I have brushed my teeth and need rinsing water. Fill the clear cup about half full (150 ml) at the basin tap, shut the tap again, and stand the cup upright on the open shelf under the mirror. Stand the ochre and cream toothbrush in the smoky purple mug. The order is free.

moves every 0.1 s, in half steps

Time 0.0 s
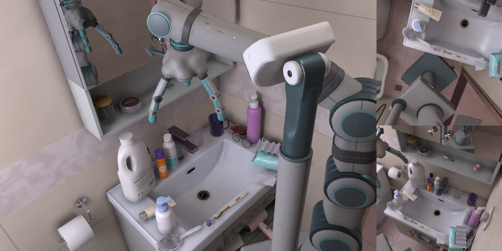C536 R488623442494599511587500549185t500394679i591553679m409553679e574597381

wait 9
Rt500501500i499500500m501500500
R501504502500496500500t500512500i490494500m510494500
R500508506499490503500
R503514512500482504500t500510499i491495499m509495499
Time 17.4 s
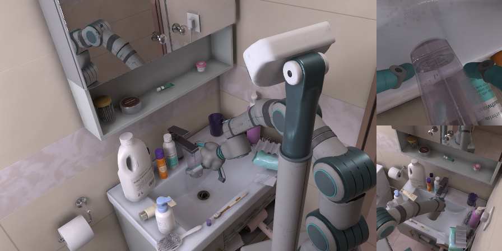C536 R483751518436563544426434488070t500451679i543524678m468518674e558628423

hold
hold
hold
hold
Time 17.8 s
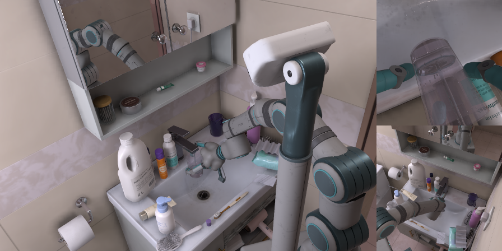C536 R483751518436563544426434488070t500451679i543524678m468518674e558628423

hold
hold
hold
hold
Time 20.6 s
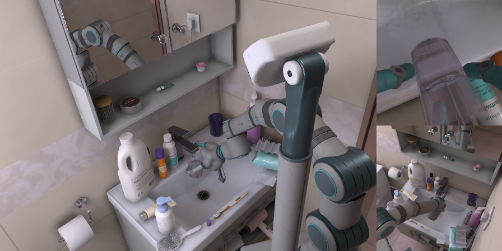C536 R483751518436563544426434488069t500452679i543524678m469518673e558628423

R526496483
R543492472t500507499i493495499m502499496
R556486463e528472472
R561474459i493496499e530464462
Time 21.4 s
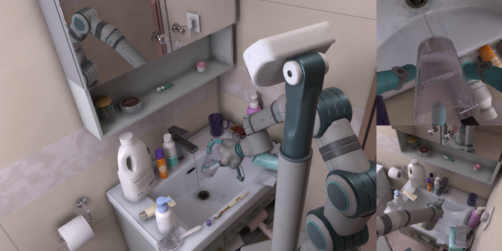C536 R501735506436563544426433488065t500455678i541524679m470517669e568615406

R504394499
R501394504
R499394509
R499396513497504499500i494495498m500501500
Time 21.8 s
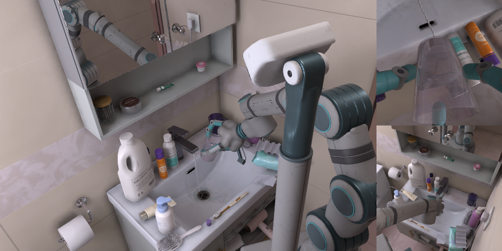C536 R502716506436563544426433488065t500455678i541524679m470517669e572606394

R501396519497506499500
R500396528500508500500
R500400532500508500500
R500404539500510500500
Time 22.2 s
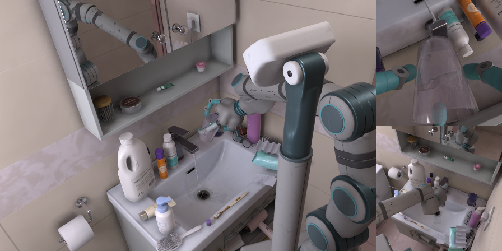C536 R502691512438564546426434493065t500455678i540524679m469518670e574602387

R501406547502514499500
R500410549502514499500
R499410552500514500500
R502412553500516500500
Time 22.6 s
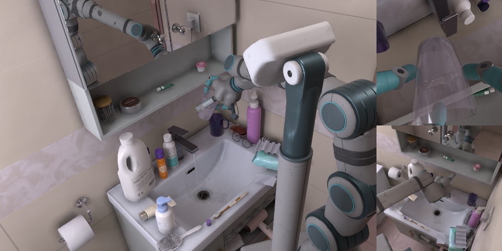C536 R502671523444564552425434500065t500455678i540524679m469518670e573601388

R499412552501516502500
R494420543501512502500
R491428536502508499500
R491446525
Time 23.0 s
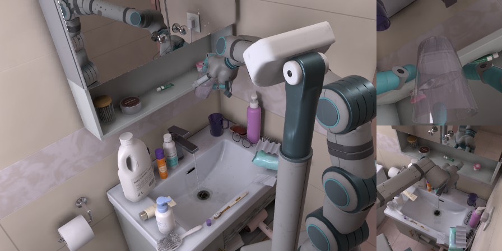C536 R501653533449564557425434507065t500455678i540524679m469518670e571600392

R491464514
R494482507
R498492501501500502500
Ri493495498
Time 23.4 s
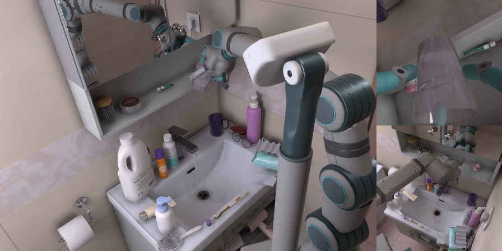C536 R500649535449564558425434507065t500455678i540524679m469518670e570600393

hold
R501500502
R493498509
R486496519
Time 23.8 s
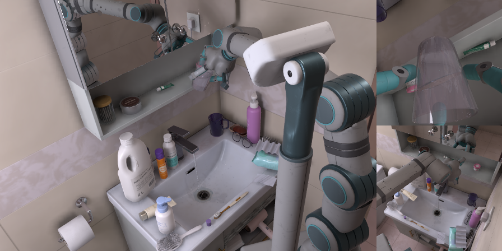C536 R500649535449563558426434507065t500455678i540524679m469518670e570601394

R478492530502498499500
R471490540504498500500
R470494538
R472496533
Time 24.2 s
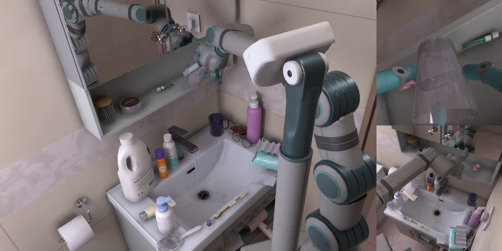C536 R495647543448563558425434505065t500455678i540524679m469518670e566602402

R475498529
R476502527
R483502522
R487504516
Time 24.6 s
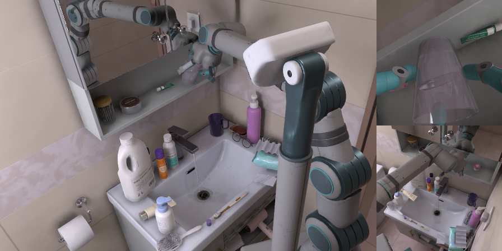C536 R489648549448563558425434505065t500455678i540524679m469518670e562605408

R491506510
R494510507
R497504503
hold
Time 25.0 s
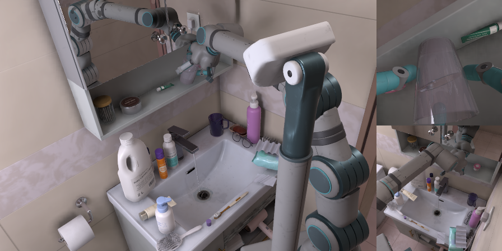C536 R487649551448562558425434505065t500456678i539525679m468518670e561605410

hold
hold
hold
hold
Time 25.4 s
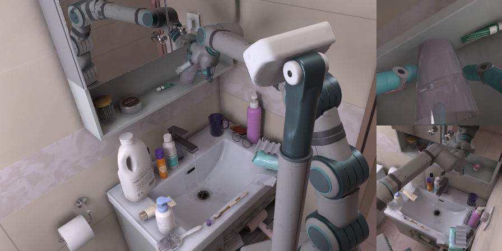C536 R487649551448563558425434505065t500456678i539525679m468518670e561605410

hold
R496504501t500502500i497496499
R494504502t500501500i500499500m501500500
R493506503t500498501i502501500m498501503
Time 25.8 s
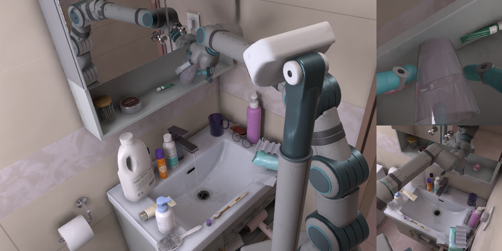C536 R487649551448563558425434505066t500455678i540525679m468519670e560606410

R493506503t500499501i501500500m499500502
R490506502t500497501i502501500m498501505
R492504501t500499500i500499500m500500501
R493504503t500488500i510504500m487507506
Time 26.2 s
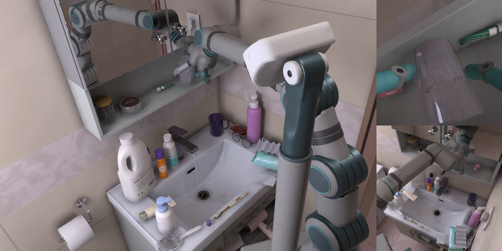C536 R485650552448563558425434505071t500453679i542527679m466520674e560606411

R494502502t500494499i506502499m490505504
R494502500t500486499i515507499m482510503
R496502500t500491500i508503500
R498502501
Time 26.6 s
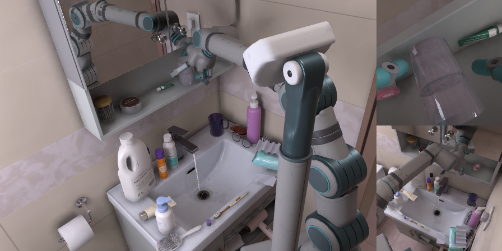C536 R484651552448562558425434505103t500439679i555532679m449530679e559607411

hold
Rm498501500
hold
hold
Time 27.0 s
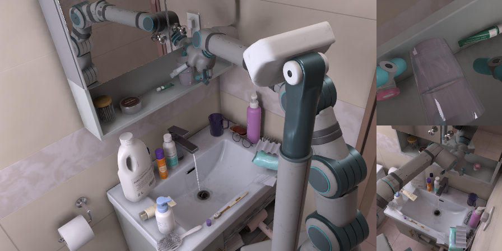C536 R484651552448562558425433505108t500437679i556532679m445532679e559607412

hold
hold
hold
hold
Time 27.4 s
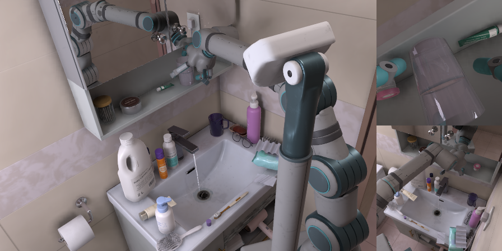C536 R484651552448562558425433505108t500437679i556532679m445532679e559607411

hold
hold
hold
hold
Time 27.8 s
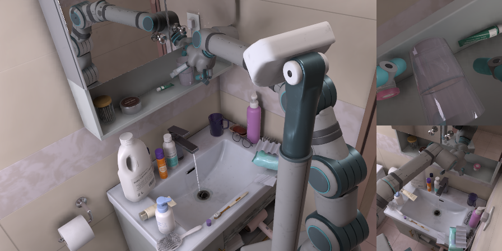C536 R484651552448562558425433505108t500437679i556532679m445532679e559607411

hold
R508496499
R516494496
R520492492
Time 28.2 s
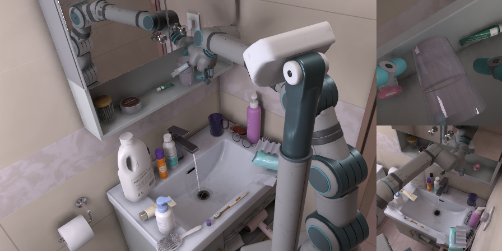C536 R485651552448562558426433505108t500437679i556532679m445532679e560606411

R522492489
R529490482
R538492472
R543498461
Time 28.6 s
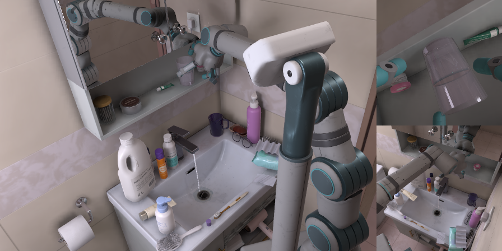C536 R492649548448562559426433505108t500437679i556532679m445532679e564604406

R545504452499498498500
R545508450
R544510453
R533510463
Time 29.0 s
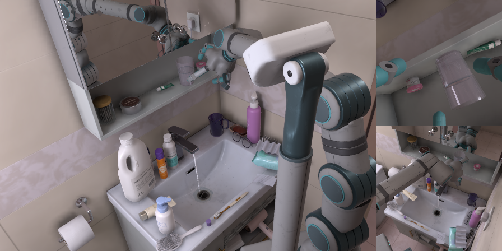C536 R500650538448562558425434504108t500437679i556532679m445532679e570601395

R521506477
R511504489
hold
hold
